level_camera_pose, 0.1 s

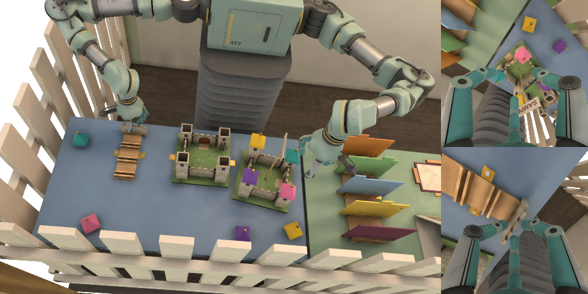R -199 1058 664, 0 100 0, 4 0 100, 26, tips 0 -22 146, 18 11 146, -18 10 146. L 365 841 431, 0 100 0, -43 0 -90, 68, tips 0 42 147, 36 -21 147, -36 -21 147. Base. Camera 1129, 10 87 48, 99 -11 0
R450765416500600500504500600026t500500500i500500500m500500500 L591710358500600500457500410068t500500500i500500500m500500500 B500500500

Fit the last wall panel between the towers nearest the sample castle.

R450766416500600500504500600018t500505500i497498500m503499500 L591710358500600500457501410069t500500499i501500500m499500500
